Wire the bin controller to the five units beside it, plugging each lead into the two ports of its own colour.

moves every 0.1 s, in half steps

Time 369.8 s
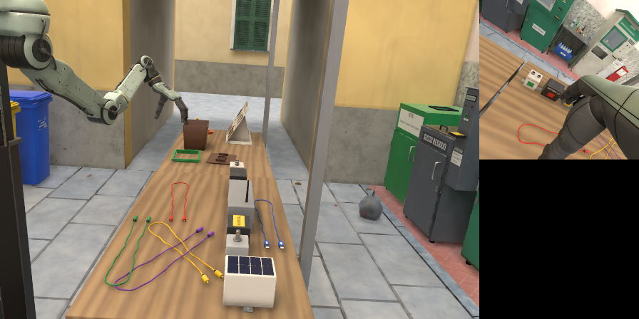C517 R426593692500600500599500484115t519487648i527625649m505626650r484626645e371577622

hold
Rm500498500
Ri497500500m500477498r500488501
Ri495500500m501448482r500451492
Ri493500499m502436455r502430465
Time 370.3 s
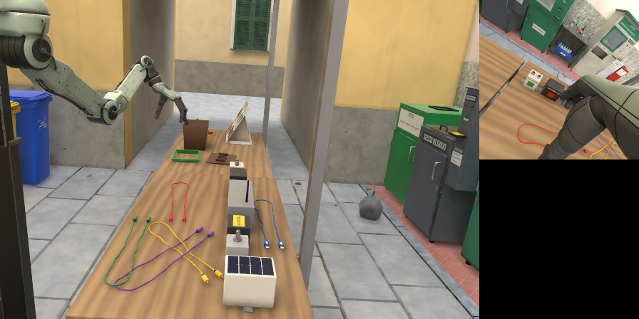C517 R426593692500600500599500484105t519487648i524625649m505597646r484605646e371577622

Rm502455450r503442438
Rm502482466r503474446
Rm501496487
Rm500499492r500500492
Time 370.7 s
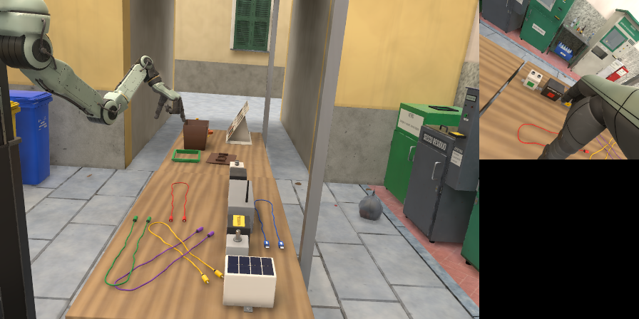C517 R426593692500600500599500484081t520487647i520621650m508553596r486548582e371577622

hold
Rm500500496 B500500499
B500500495
B500500489
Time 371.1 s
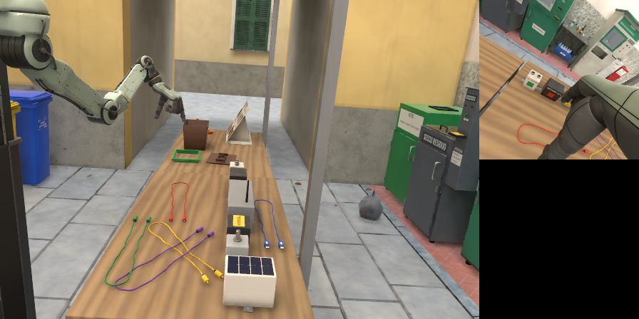C517 R427593692500600500599500483081t520487647i520621650m508553590r486548580e371577622

B500500483
B500500479
R501500497 B500500474
B500500469
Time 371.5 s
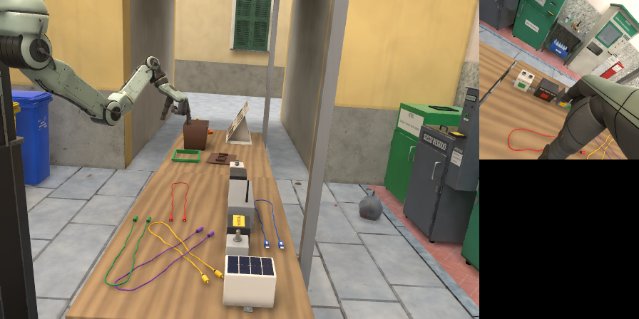C517 R436593685500600500597500477081t520487647i520621650m508553590r486548580e376577618

R502500499 B500500464
B500500460
B500500456
R501498497 B500500453
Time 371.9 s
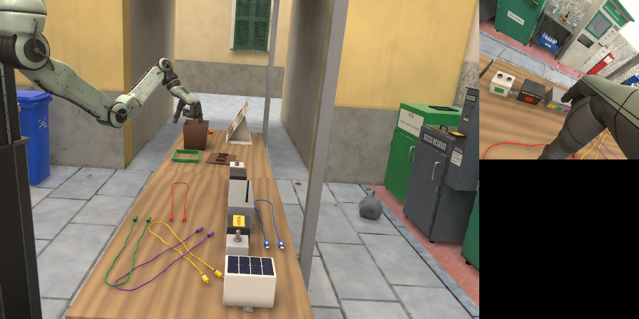C517 R453593670500600500594500465081t520487647i520621650m508553590r486548580e385577611

B500500449
B500500445
B500500442
B500500440
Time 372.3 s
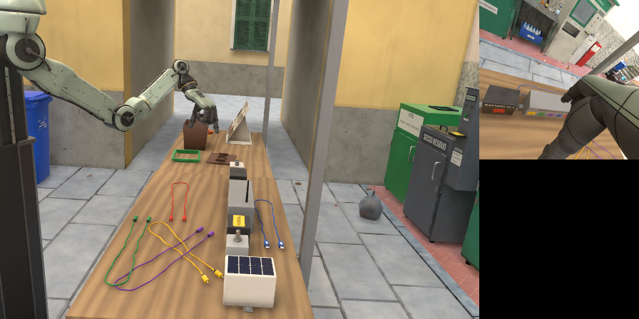C517 R472593647500600500587500450081t520487647i520621650m508553590r486548580e395577600

B500500437
B500500435
B500500434
B500500433
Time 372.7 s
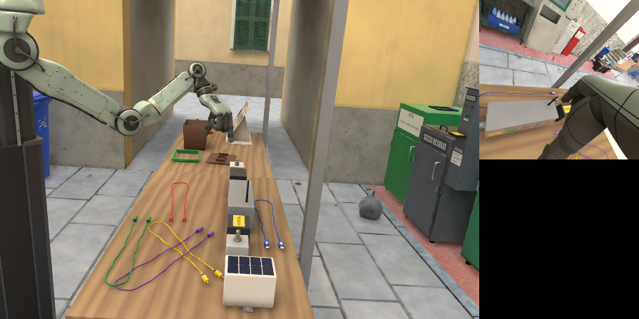C517 R489593615500600500575500434081t520487647i520621650m508553590r486548580e405577585

B500500431
R499500498 B500500431
B500500431
B500500432
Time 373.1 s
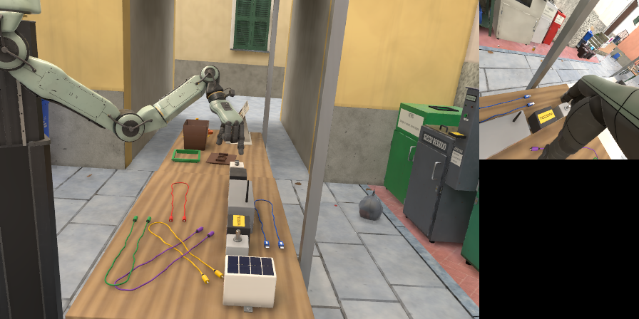C517 R500593578500600500559500419081t520487647i520621650m508553590r486548580e411578567

B500500433
B500500433
B500500435
B500500437
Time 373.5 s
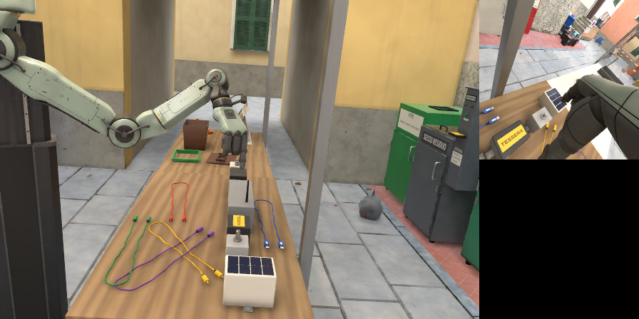C517 R503593541500600500541500409081t520487647i520621650m508553590r486548580e414578548

B500500440
B500500442
B500500445
B500500448
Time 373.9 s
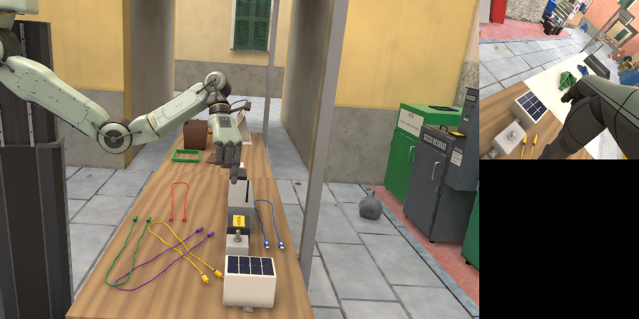C517 R500593513500600500526500403081t520487647i520621650m508553590r486548580e413578532

B500500451
R501500502 B500500456
B500500460
B500500464
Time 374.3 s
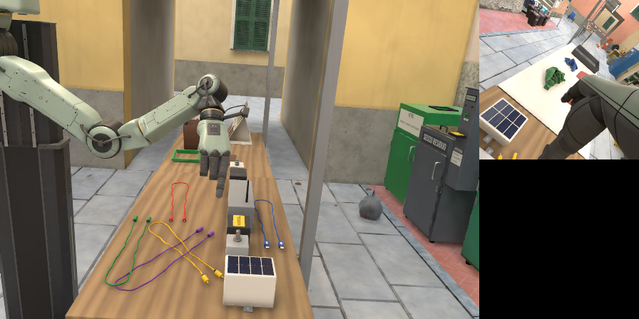C517 R493593487500600500512500401081t520487647i520621650m508553590r486548580e410577520

B500500469
B500500474
B500500478
B500500483
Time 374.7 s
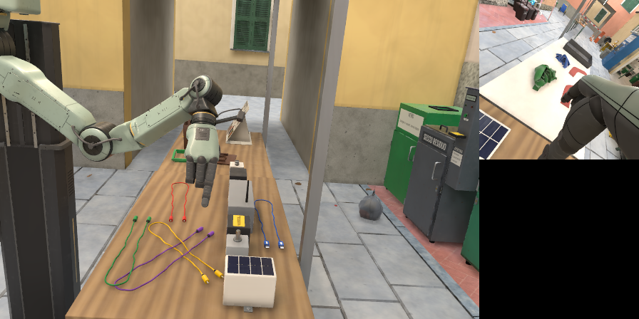C517 R487593471500600500502500400081t520487647i520621650m508553590r486548580e407577513

R502498504 B500500489
B500500494
R499500503 B499500498
B494500500
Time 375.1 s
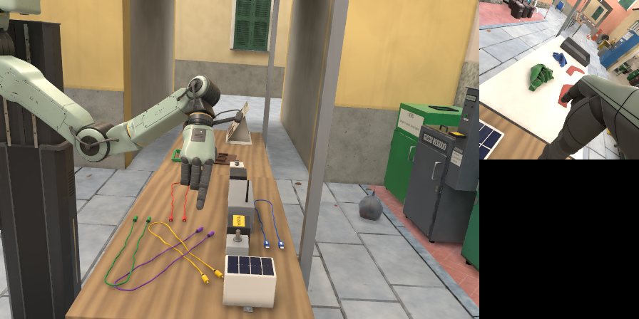C517 R485593467500600500499500400081t520487647i520621650m508553590r486548580e407577511

B488500501
B481500501
B474500501
B468500501
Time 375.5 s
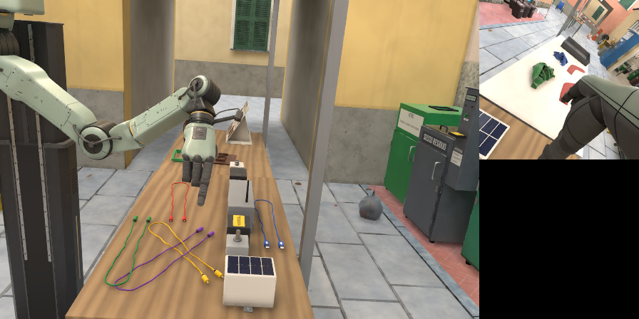C517 R485593476500600500499500400081t520487647i520621650m508553590r486548580e407577519

B463500501
B458500501
B453500501
B448500501
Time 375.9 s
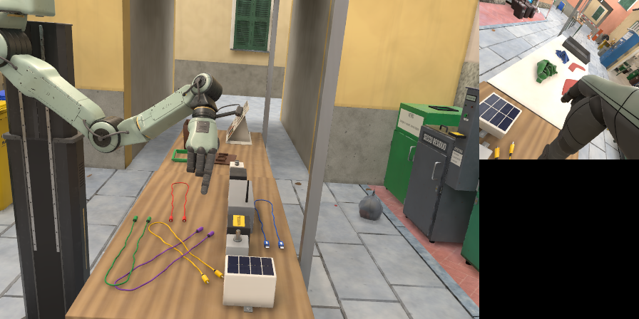C517 R485593494500600500500500400081t520487647i520621650m508553590r486548580e407577538

B445500501
B442500501
B440500501
B438500501
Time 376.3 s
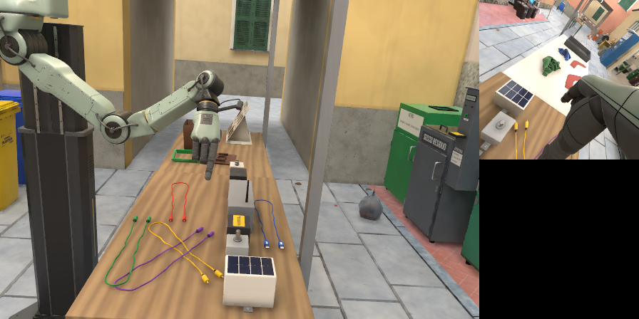C517 R486593521500600500500500400081t520487647i520621650m508553590r486548580e407577564

B437500501
B437500501
B438500502
B439500502
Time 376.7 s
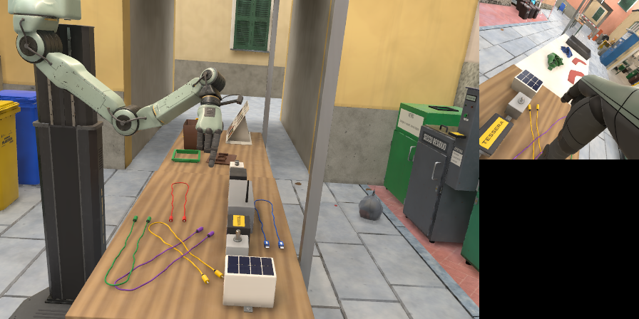C517 R486593546500600500500500400081t520487647i520621650m508553590r486548580e407577593

B441500501
B444500501
B448500501
B452500501
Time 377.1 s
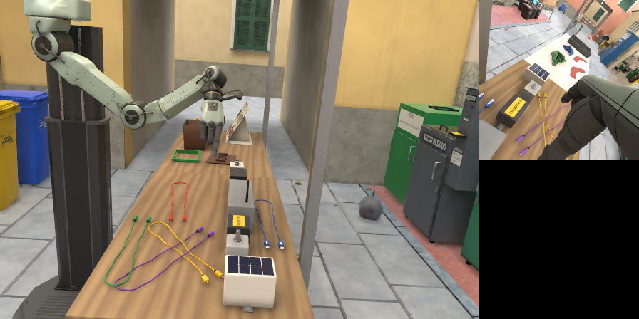C517 R486593576500600500501500400081t520487647i520621650m508553590r486548580e407577618

B457500501
B462500501
B467500500
B473500500
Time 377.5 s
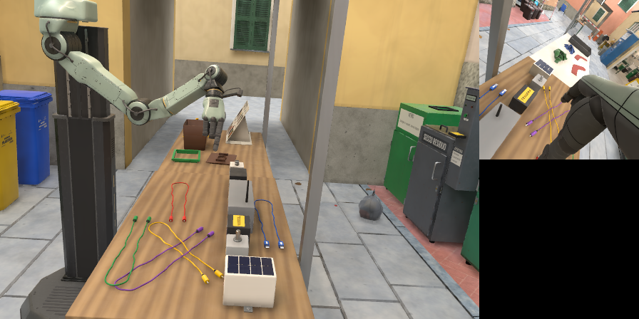C517 R486593594500600500501500400081t520487647i520621650m508553590r486548580e407578636

B479500500
R500500496 B486500501
B493500500
hold
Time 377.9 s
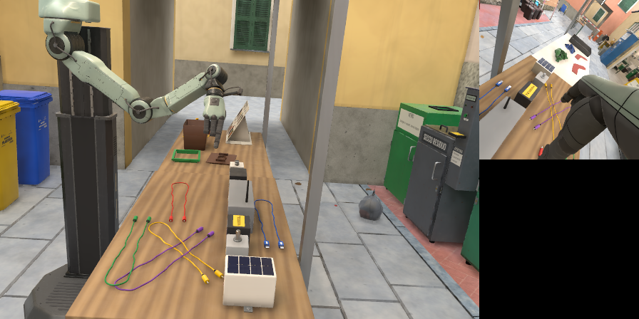C517 R486593601500600500501500400081t520487647i520621650m508553590r486548580e407577643

hold
hold
hold
hold
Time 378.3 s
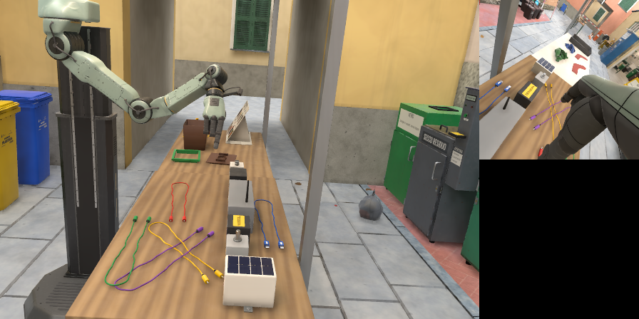C517 R486593600500600500501500400081t520487647i520621650m508553590r486548580e407577642

hold
hold
hold
R500504500
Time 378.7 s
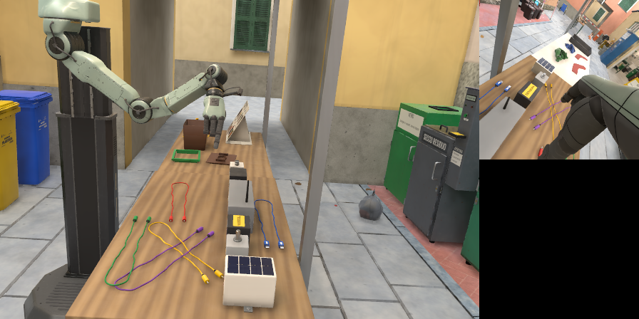C517 R486593600500600500501500400081t520487647i520621650m508553590r486548580e407577642

R500518500e500518500
R498534501e500536500
R500542500e500544500
R502540499e500542500
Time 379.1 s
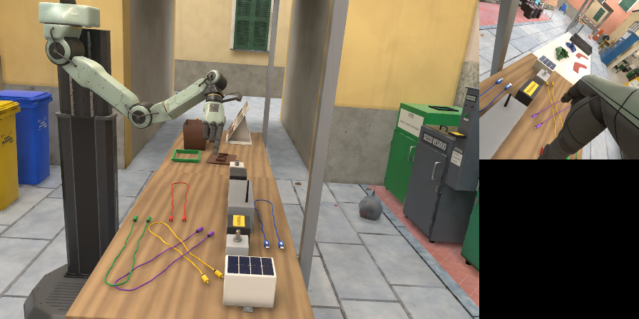C517 R486599600500600500501500400081t520487647i520621650m508553590r486548580e407584642

R500532500e502534499
R498516501e502518499
hold
hold
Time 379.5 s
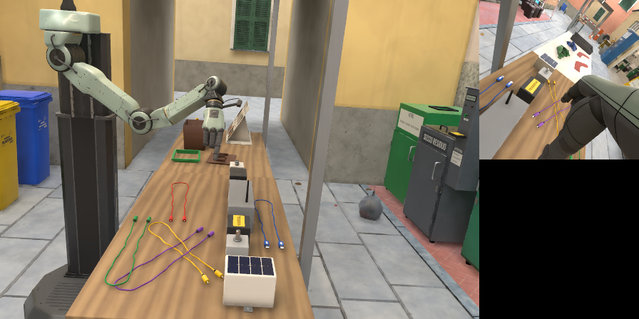C517 R486604600500600500501500400081t520487647i520621650m508553590r486548580e407589642

hold
hold
R493510499500496500500t500501500i499500500
R483520498499490503500t500504501i500497500
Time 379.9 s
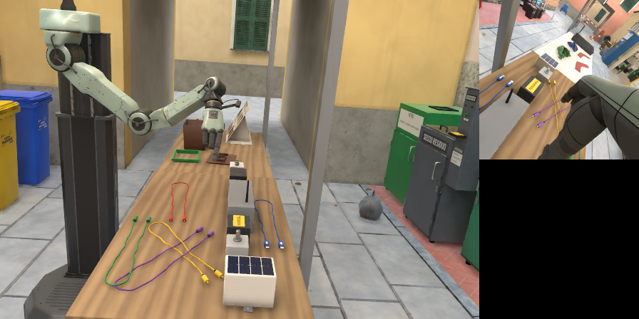C517 R485606600500600500503500400079t520488648i519620650m508553590r486548580e406590642

R478528496498484505500t500507501i500494500
R475534495498480505500t500509501i500491500
R472538494498476505500t500510500i500490500
R469540494498472505500t500510500i500490500
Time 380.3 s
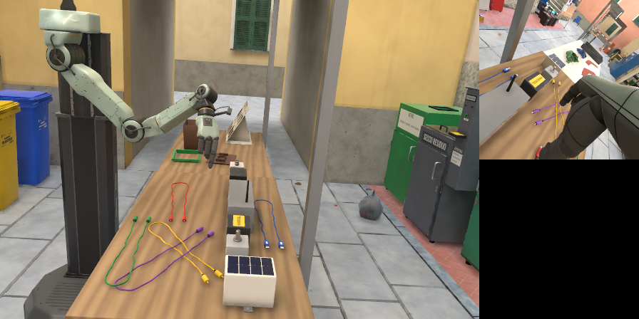C517 R480612599496600498517499402064t520498649i519610650m508553590r486548580e399598642

R468542495498468508500t500510500i500490497
R466544496496464509500t500510499i500490491
R468544495493462508500t500510495i501490486
R469542496493460508500t500511487i502491484
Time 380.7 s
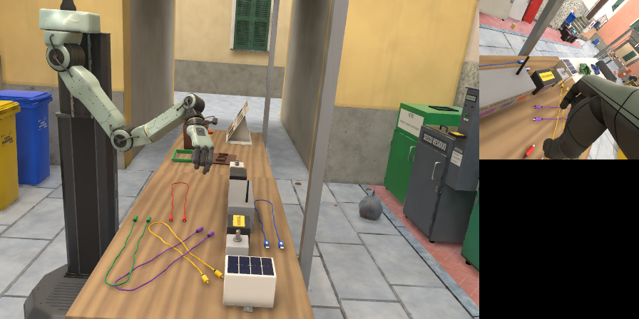C517 R471623597490599492547497412040t520513646i520593638m508553590r486548580e388609642

R470540495495460507500t501511482i502491489
R470540495494462506500t502508485i502491495
R470540495492462506500t501508492i501491499
R471538497492460506500t501509498i501495500
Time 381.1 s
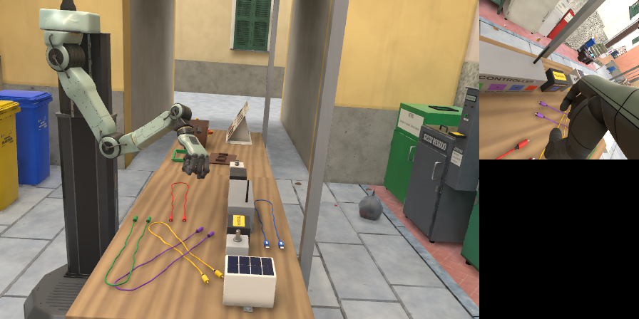C517 R465632596488598483572497431023t522525629i523582630m508553590r486548580e376617642

R473538496491460505500t500509500i500495500
R472538494491462505500i500496500
R470540495490462503500t500501500
R469540496490462503500t500501500i500498500
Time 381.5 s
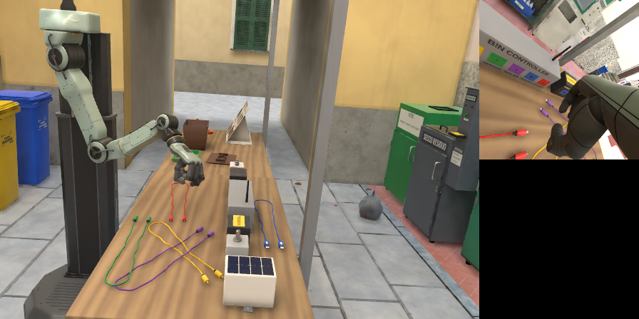C517 R459641594492596473590495456014t522532629i523578630m508553590r486548580e363624643

R469542496492462502500t500502500
R469542496491462500500t500501500
R466544496491462500500t501504498i501495498m500500498r500500498
R464546497491462500500t500501500i500499500m500499500r500500499
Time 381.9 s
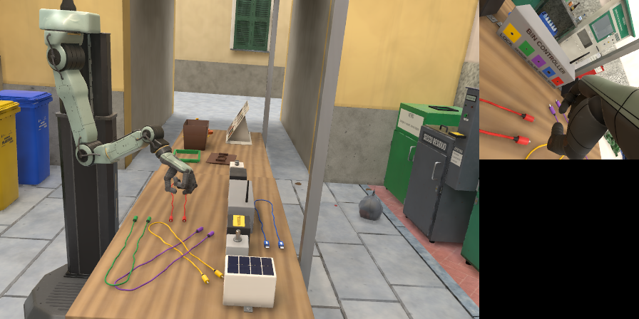C517 R452650593500594465599494485009t522535628i524575629m508553589r486548579e349629645

R466546496491466500500t500502499i500498499m500499500
R468544495493472499500t500500501i500502501m500500501r500500501
R476546497495478498500i500502501
R486546499496484497500
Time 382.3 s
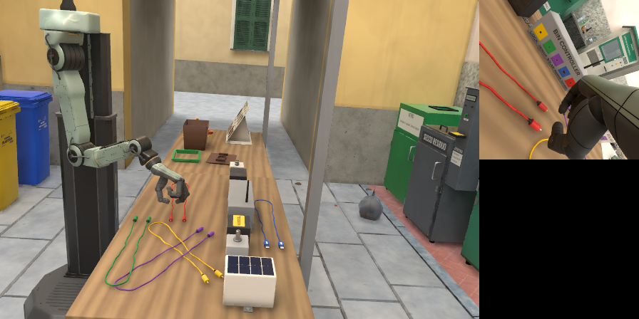C517 R446660592509591460600493505009t522536629i524576630m508552590r486548580e339631648

R493538499497492499500
R497528499
R500514500
hold
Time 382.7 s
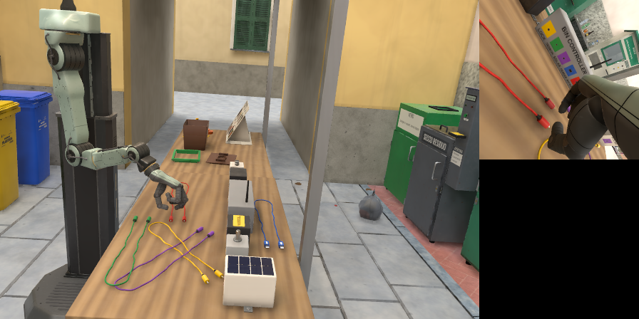C517 R446665592510591460599493508010t522536629i524577631m508552590r486548580e336631649

hold
R499512514
R496526527
R496536531
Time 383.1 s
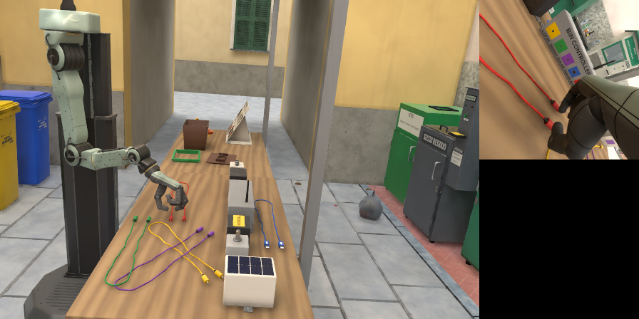C517 R445669596510591460599493508010t522536629i524577631m508552590r486548580e335632650

R496538527
R499534512
R501528493
R501516481
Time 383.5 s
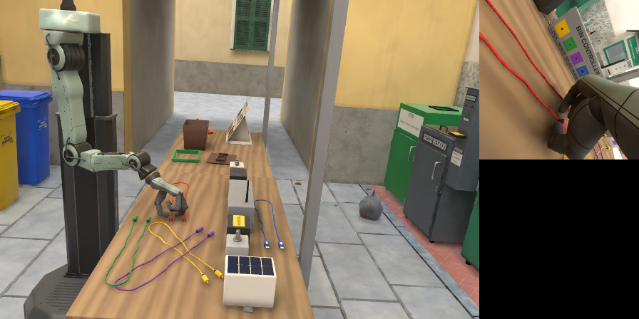C517 R445675598510591460599493508010t522536629i524577631m508552590r486548580e333632651

R502504478
R502504478
R501506481
hold
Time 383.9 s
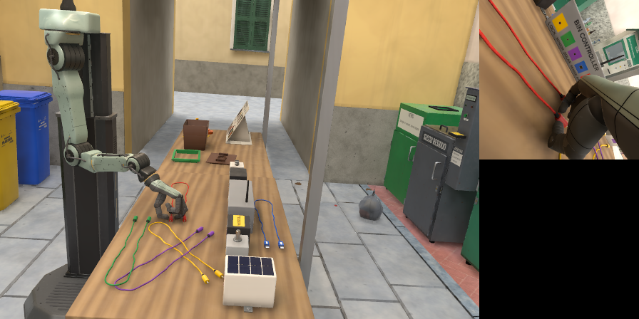C517 R446676593510591460599492507009t522537628i524577631m508552590r486548580e335632650

R501504497
hold
hold
hold
Rt500500501i500498500
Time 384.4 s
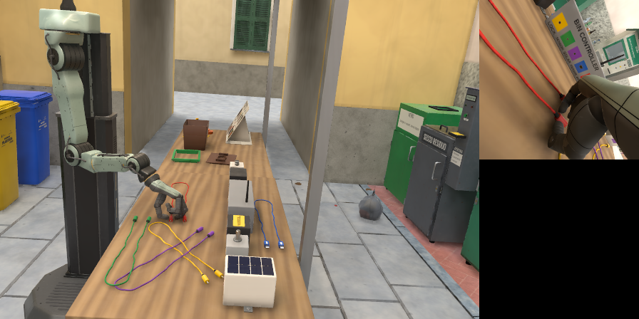C517 R446676593510591460599493507009t522537628i524577631m508552590r486548580e335632650

Rt500504501i500495500
hold
Ri500495500
Ri500495500
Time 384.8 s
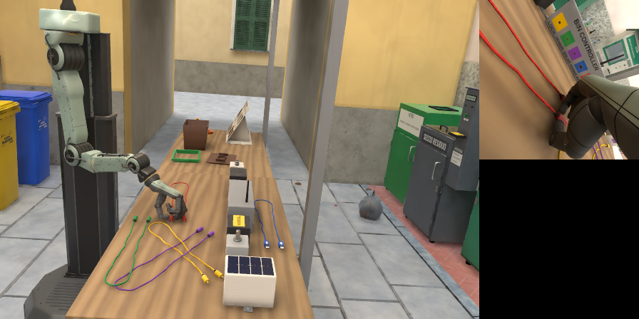C517 R446676593510591460599492507003t522540628i524573631m508552590r486548580e335632650

Ri500495500
Rt500498499i500499499r500500499
Rt501500498i501498498m500500497r500500497
Rm500500496r500500496
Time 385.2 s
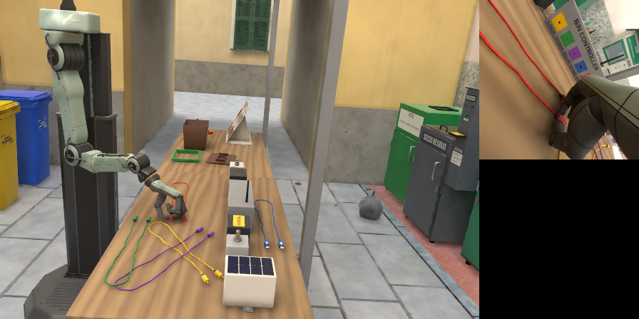C517 R446676593510591460599492507003t522539628i524570630m508552589r486548579e335632650

Rt501503499i501497499m500500496r500500496
Ri500497500m500500496r500500496
Rt500503500m500500496r500500497
Rm500500496r500501497
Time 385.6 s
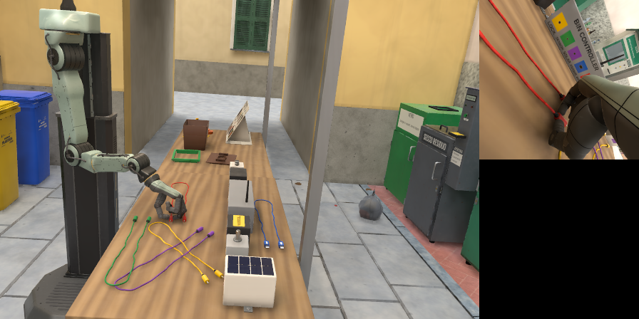C517 R446676593510591460599492507002t523540628i525569630m508552583r487548574e335632650

R498500501t500505499i500495499m500500496r500501497
R498484501t501512495i502489495m500501498r500501498
R497460499500498500500t502519491i503483490m500501498r500501498
R482434505500490500500t502514493i503486492m500501497r500501498
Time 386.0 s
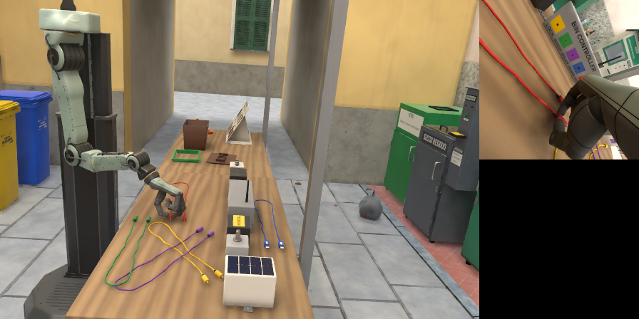C517 R445672593510591460599492508001t522541628i526569631m508553579r486550571e335632650

R460418510501480502500t502511496i501488494m500500497r500501497
R435418514501470502500m500501497r500501498
R416422522500462500500t503513495i502486492r500501498
R411428534502458499500t503515492i503484490
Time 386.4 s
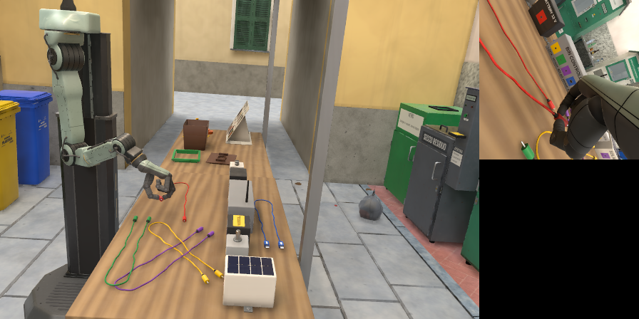C517 R435657596517591462596493526001t522542628i525569631m508554576r486551568e329632652

R419432548501456502500t503517491i502482488
R441448572501452502500t504519489i500480486
R465466596502448504500t504521488i501478484
R488482609502448504500t505521488
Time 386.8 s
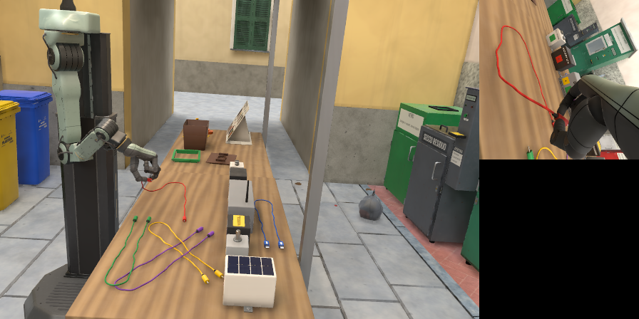C517 R420642612531591472578492562000t521542628i525569631m508554576r486551567e324632655

R503494616501446502500i504478485
R512502616503444501500i504478485
R517508613503444501500
R532520603503444501500
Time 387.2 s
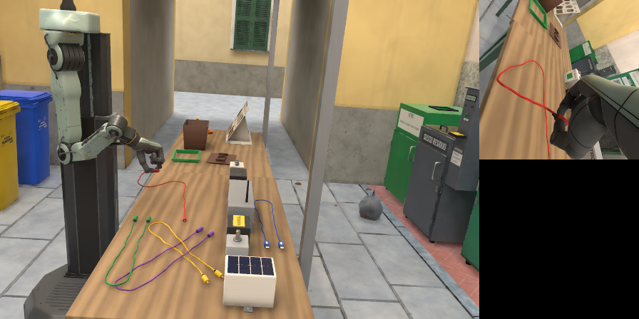C517 R422642638539591486547493588000t521542628i525569631m508554576r486551567e325632655

R547536593503444501500
R560552570503446501500
R568562547503450501500
R569564531503454501500
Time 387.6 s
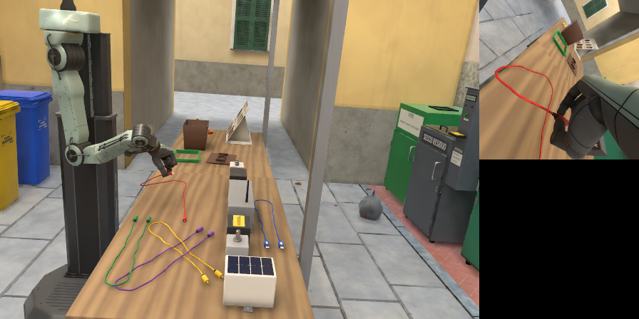C517 R434653655541591503509493599000t521542628i525569631m508555575r486551567e338631650

R566562521502458499500
R562556519502462499500
R560550520502468499500
R559546521502470499500
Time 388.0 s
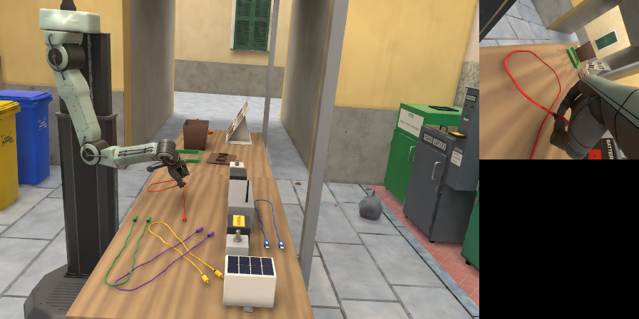C517 R447664659538591514483492598000t521542628i525569631m508555575r486551567e356627646

R560536527500472500500
R565522536499474498500
R566512539499476498500
R559508539500480500500
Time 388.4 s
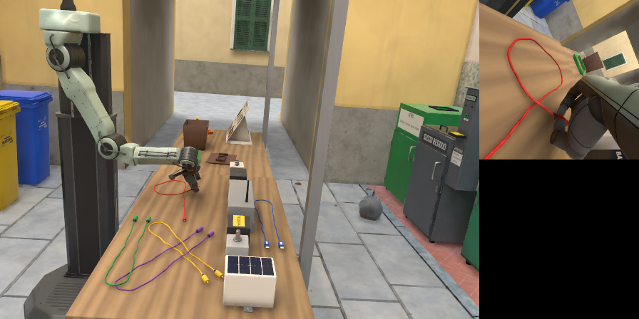C517 R463672668534591523460492591000t521542628i525569631m508555575r486551567e376618645

R554506537500482500500
R548506531499486498500
R541510526499490498500
R528516519
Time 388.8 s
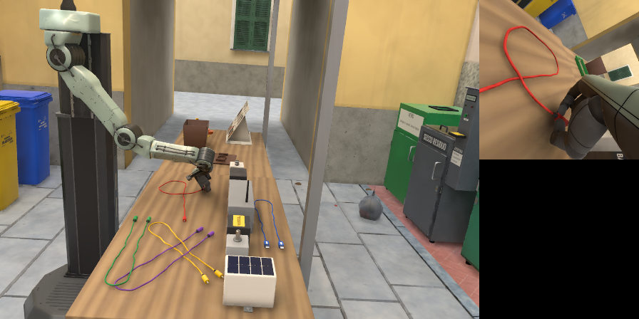C517 R473674675531591527449492586000t521542628i525569631m508555576r486551567e391606647

R517516511500498500500
R507512505
Rt505519490i504479486
Rt505520490
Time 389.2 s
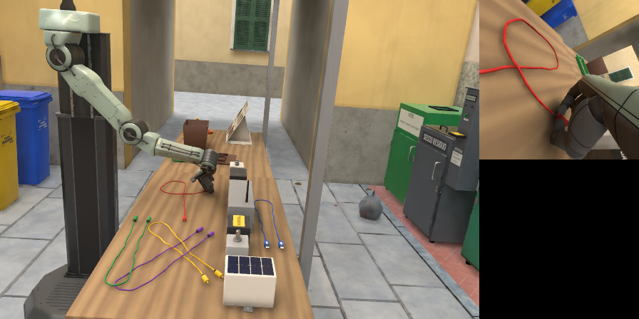C517 R476676677531591527449492585000t522542628i525569631m508555575r486551567e396602647

Rt506521489i505478485
hold
Rt503511495i502488493
Rt499500500i501500500
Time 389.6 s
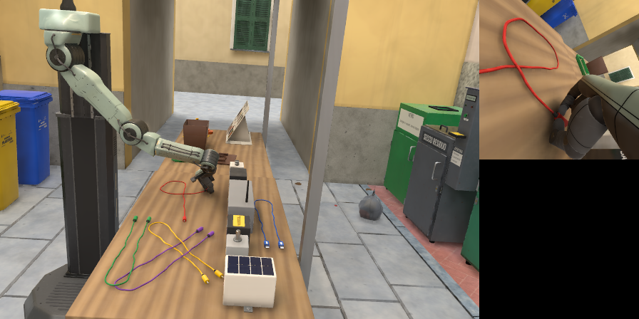C517 R476676677531591527449492585000t523542628i524569631m508555575r486551567e396602647

hold
Rt500499500i501501500
Ri500501500
Rt500499499
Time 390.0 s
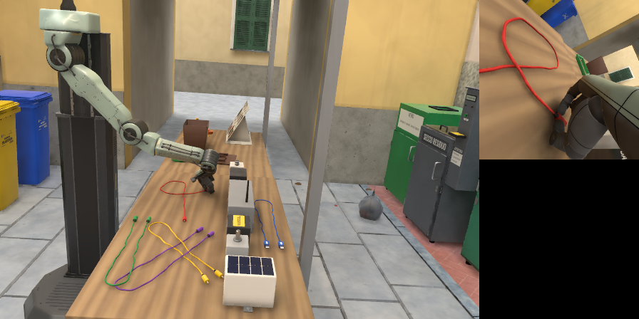C517 R476676677531591527449492585003t522540628i525570631m508555575r486551567e396602647

Rt500495500i499506500m500500501r500500501
Rt501491501i498512500m500499506r500498506
Rt501488502i497516500m500499507r500497508
Rt501487501i497515499m500500507r500497508
